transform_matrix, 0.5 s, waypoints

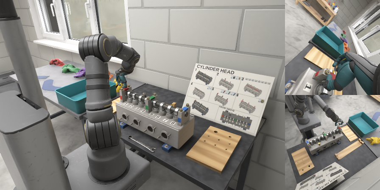R 417 298 992, 0 -1 -100, 25 97 -1, 16, tips 14 19 91, 14 59 91, 5 36 62. Base. Camera -247 -466 1433, 66 61 -44, 66 -75 -5
matrix: -0.969 0.248 -0.003 0.417 0.249 0.969 -0.006 0.298 0.002 -0.006 -1.000 0.992; gripper: 0.016; thumb: 0.014 0.019 0.091; index: 0.014 0.059 0.091; middle: 0.005 0.036 0.062
base: 0.000 0.000 0.000

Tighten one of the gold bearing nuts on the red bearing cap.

matrix: -0.964 0.265 -0.004 0.417 0.265 0.964 -0.006 0.297 0.002 -0.007 -1.000 0.986; gripper: 0.013; thumb: 0.014 0.022 0.091; index: 0.014 0.057 0.091
